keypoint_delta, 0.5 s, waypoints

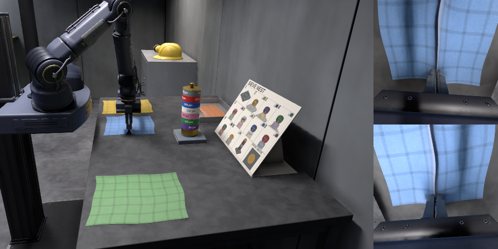R -245 517 1247, 0 100 0, 98 0 18, 3. L -277 517 1428, 0 100 1, -98 0 -18, 2. Base. Camera 552, 2 37 93, 100 -5 0

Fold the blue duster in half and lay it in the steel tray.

R501429500504499501495499499 L500428500502501501493501500
